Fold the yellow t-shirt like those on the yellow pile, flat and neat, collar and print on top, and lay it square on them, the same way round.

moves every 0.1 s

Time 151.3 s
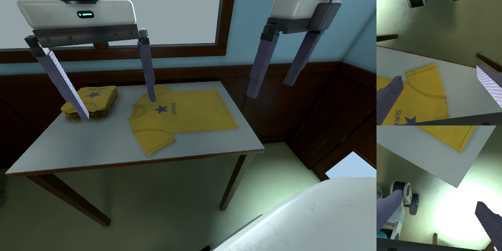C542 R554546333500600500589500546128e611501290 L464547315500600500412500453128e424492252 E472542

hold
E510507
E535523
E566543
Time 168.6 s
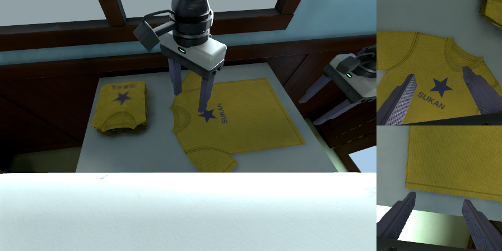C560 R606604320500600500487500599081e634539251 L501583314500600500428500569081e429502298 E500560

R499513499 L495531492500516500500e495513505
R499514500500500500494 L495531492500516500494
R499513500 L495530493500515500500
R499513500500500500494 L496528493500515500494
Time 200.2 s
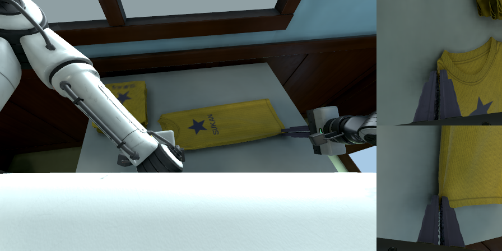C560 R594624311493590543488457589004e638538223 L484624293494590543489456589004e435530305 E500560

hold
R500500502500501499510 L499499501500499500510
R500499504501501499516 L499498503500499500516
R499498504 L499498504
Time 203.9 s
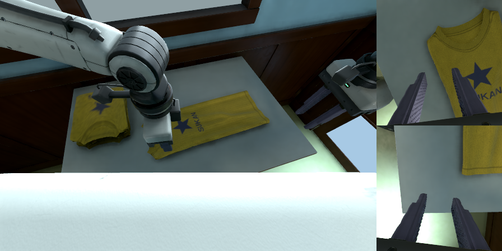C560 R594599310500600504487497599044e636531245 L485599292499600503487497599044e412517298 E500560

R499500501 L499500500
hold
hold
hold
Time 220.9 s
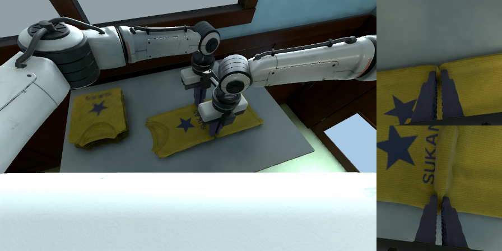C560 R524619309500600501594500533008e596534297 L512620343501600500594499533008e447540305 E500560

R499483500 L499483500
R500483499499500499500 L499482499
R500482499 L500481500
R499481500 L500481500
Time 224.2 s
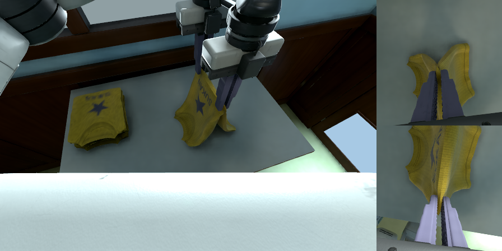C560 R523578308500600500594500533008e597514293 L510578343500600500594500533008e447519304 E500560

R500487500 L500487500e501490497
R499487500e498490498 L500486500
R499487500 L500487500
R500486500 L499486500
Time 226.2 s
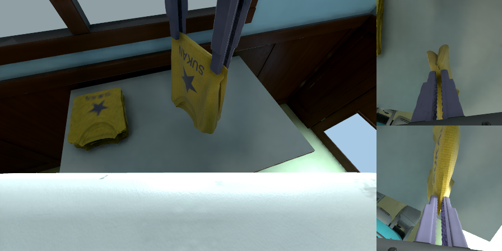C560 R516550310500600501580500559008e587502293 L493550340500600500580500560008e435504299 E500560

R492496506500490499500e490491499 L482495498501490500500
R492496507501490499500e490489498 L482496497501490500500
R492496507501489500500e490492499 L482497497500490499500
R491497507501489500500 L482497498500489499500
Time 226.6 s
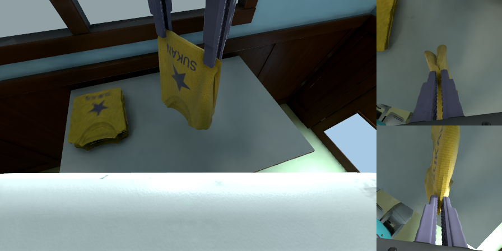C560 R512548313501600501570498572008e582498293 L485548339501600502570498572008e426504298 E500560

R491498508501490499500 L482498498500489500500
R492499507501490499500 L483499497500490500500
R492499506501490500500 L484499496500491500500
R492500506501491500500 L485499496501491500500
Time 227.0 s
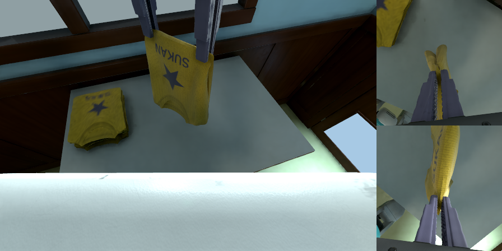C560 R508548316502600503558497582008e578499294 L478548338501600503558497581008e419504296 E500560

R492500505501491500500 L485500496501491500500
R492500505501491500500 L486500495500491499500
R492500505501492500500 L487500495500492499500e486497493
R492500505501492499500 L487500496500492500500
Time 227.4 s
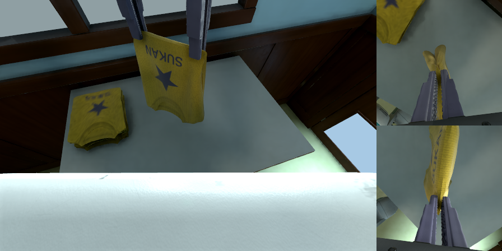C560 R505548318502600504546496588008e574500296 L472548336502600504546496588008e412503293 E500560

R493500505501492499500 L488499495500492500500
R493500505500492500500 L489500495500492500500
R493500504500493500500 L490500496501492500500
R493500504501494500500 L490500496501493500500
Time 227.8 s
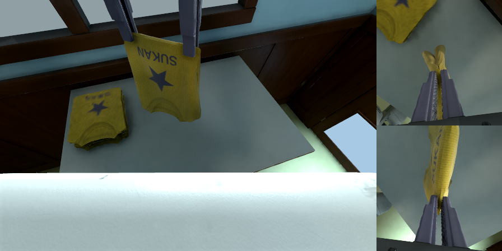C560 R501548320502600505536495593008e570500297 L467548334501600505535495593008e407503291 E500560

R493500504501494500500 L490499496500494500500
R494500504501494500500 L491499496500494500500
R495500503501494500500 L493500496500495500500
R495500502501495500500 L494500497500495500500
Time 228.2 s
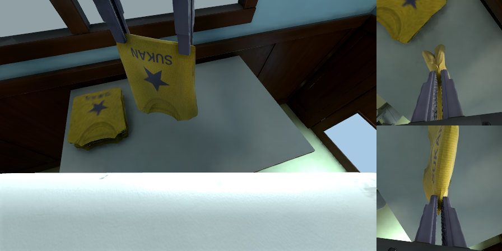C560 R499548322502600506527494596008e567501297 L463547332501600506527494596008e403504289 E500560

R497500502500497500500 L496500498
hold
hold
hold
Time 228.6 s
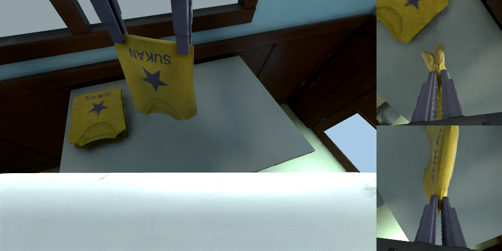C560 R498548322501600506525494597008e566501297 L462547332501600506525494597008e402504288 E500560

hold
hold
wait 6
B500500501
B500500508
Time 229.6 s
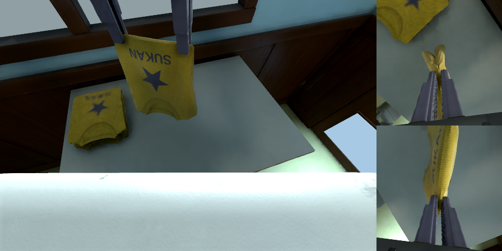C560 R498548322501600506525494597008e566501297 L462548332501600506525494597008e402504288 E500560

B500500520
L499500500 B500500534
L498500500 B500500546
R498499499 B500500556
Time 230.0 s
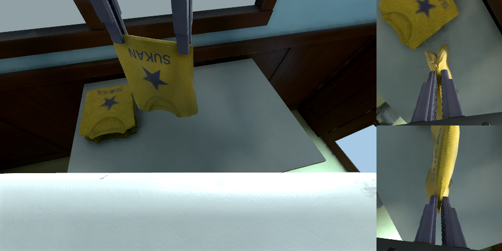C560 R498548322501600506525494597008e566501297 L462548332501600506525494597008e402504288 E500560

B500500564
R499500500 B500500570
L499500499 B500500572
B500500571
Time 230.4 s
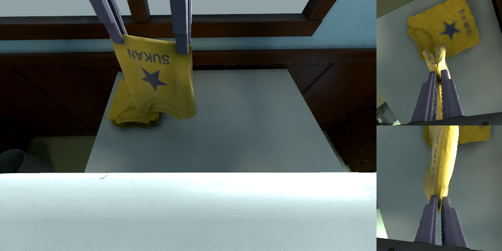C560 R498548322502600506526494597008e566501297 L462548332501600506526494597008e402504288 E500560

L500499500 B500500567
B500500561
B500500552
L501500500 B500500541
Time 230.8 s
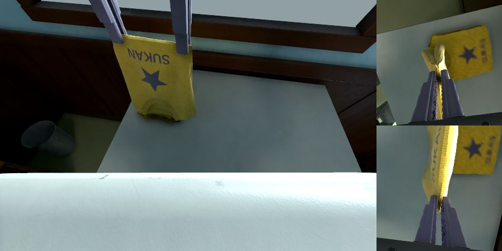C560 R498548322502600506526494597008e566501297 L462547332501600506525494597008e402504288 E500560

R501500500 B500500528
B500500514
R502500500 L502500500
hold
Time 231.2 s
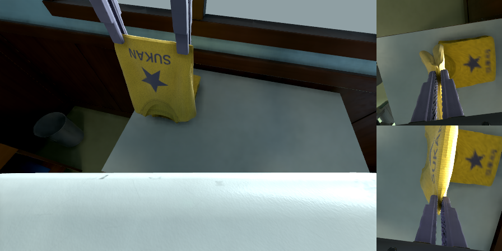C560 R498548322502600506525494597008e566501297 L462548332501600506526494597008e402504288 E500560

hold
hold
hold
hold
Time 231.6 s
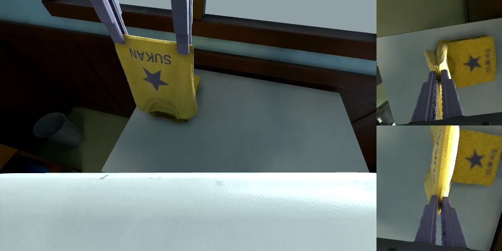C560 R498548322501600506525494597008e567501297 L462548332501600506525494597008e402504288 E500560

hold
hold
hold
hold
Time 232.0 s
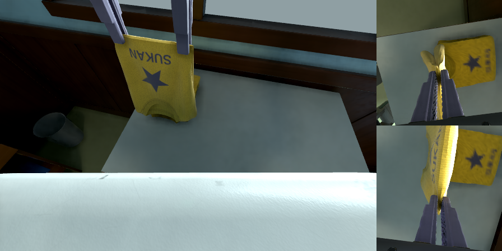C560 R498548322501600506525494597008e567501297 L462548332501600506525494597008e402504288 E500560

hold
hold
hold
hold
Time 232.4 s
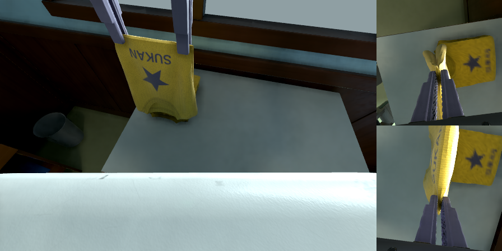C560 R498548322501600506526494597008e567501297 L462548332501600506525494597008e402504288 E500560

hold
hold
hold
hold
hold
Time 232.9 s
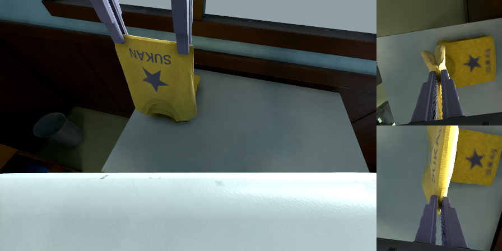C560 R498548322501600506525494597008e567501297 L462548332501600506525494597008e402504288 E500560

R499501497 L499502497
R497503494499499500500e500496498 L497504494
R496504493e500494497 L496505492499499499500
R496505492e500494497 L496505492
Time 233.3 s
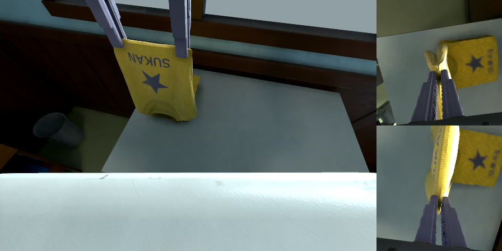C560 R497549320501600505525495597008e566500297 L461549329501600505525495597008e400505288 E500560

R496506492499500500500e500498499 L496506493499500500500
R497507493e500502501 L496506493499500501500
R497508495499500501500e500503502 L497508494
R497509496498500501500 L497509495498500500500
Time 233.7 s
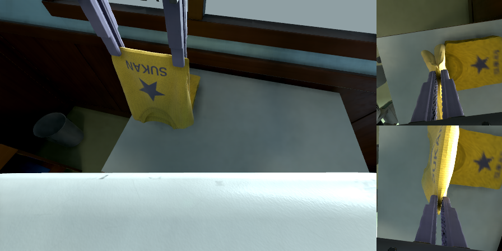C560 R496552317501600504525496597008e566500297 L460552326501600504525496597008e397506286 E500560

R498511497 L497511497498500500500
R498512498498500500500 L498513499498500501500
R499513499 L499513500498500501500
R499514500498500501500 L500513500
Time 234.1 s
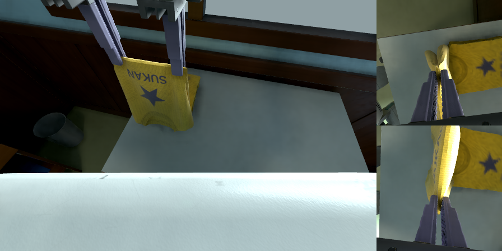C560 R495558316501600501525499597008e566503298 L459558326500600501525499597008e397509287 E500560

R500512502 L500512501499500500500
R501509504 L500509504
R502507509 L502507509
R504505514 L504506513
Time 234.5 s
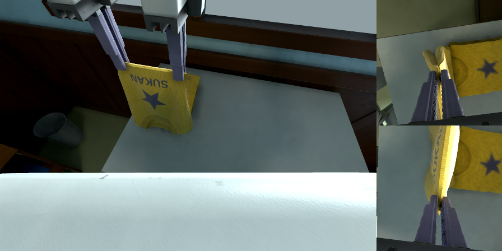C560 R495562318500600500525500597008e567506299 L459562328500600500525500597008e397511288 E500560

R504505516 L504505515
R504504515 L504504515
R503503514 L503503515
R503503514 L503503514
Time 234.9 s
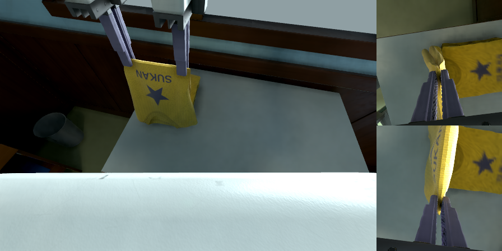C560 R497564325500600500525500597008e567508300 L461564334500600500525500597008e401512291 E500560

R504504514e499500500 L504504514
R504504514 L504504514
R503504513 L503504513e509500505
R503505512 L503505512e508499504
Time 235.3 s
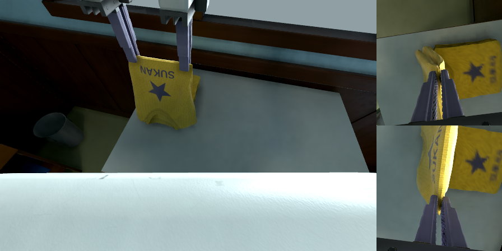C560 R499566331500600500525500597008e566509301 L462566340500600500525500597008e405513294 E500560

R503505512 L503505512e508500504
R503506512 L503505512
R503506511 L503506512
R503506511 L503506511
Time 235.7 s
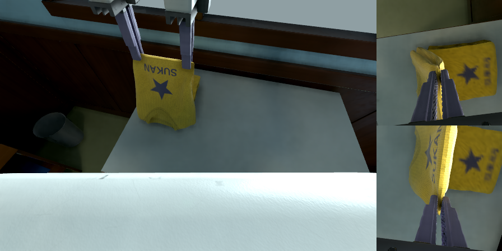C560 R500568336500600500525500597008e566510301 L464568346500600500525500597008e409513296 E500560

R502506510 L503506510
R502506509 L502506509
R502506509 L502506509
R502506509 L502506508
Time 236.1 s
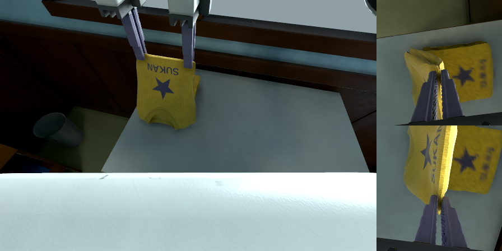C560 R501571341500600500525500597008e565513302 L465571350500600500525500597008e412515298 E500560

R502506507 L502506508
R502506507 L502506507
R502505507 L502505506
R501504505 L501504505
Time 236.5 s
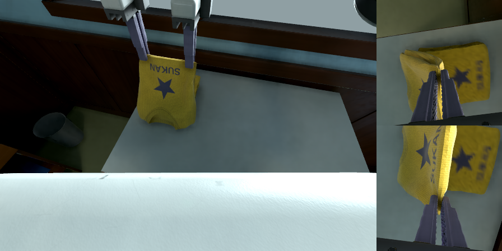C560 R502573344500600500525500597008e564514303 L466573353500600500525500597008e415516299 E500560

R500502503 L500503503
R500501501 L500501501
hold
hold
hold
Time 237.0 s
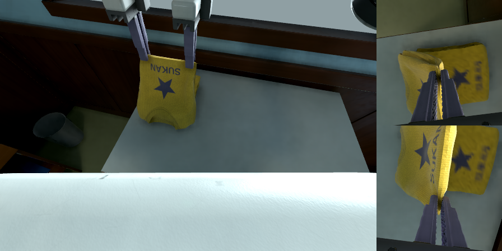C560 R502574345500600500525500597008e564515303 L466574354500600500525500597008e415517299 E500560

hold
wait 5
R501502503 L501502503
R502504506 L502504507
R503506508 L503506508
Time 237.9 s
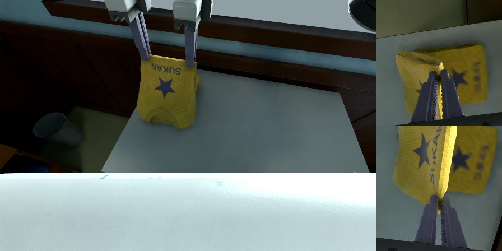C560 R503575346500600500525500597008e563515303 L466575356500600500525500597008e416517300 E500560

R503506509 L503506508
R502507509501500500500 L502507510
R502508510 L503508510501500500500
R503509511501500499500 L503509511
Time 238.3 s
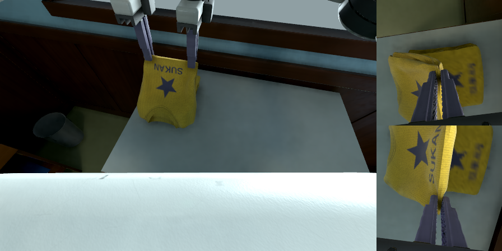C560 R504579351500600500525500597008e562518303 L468578360500600500525500597008e420519301 E500560

R503509511 L503509512502500500500
R503510512502500500500 L503510512
R503511512 L503511512
R503511512501500500500e495503501 L503512512501500499500
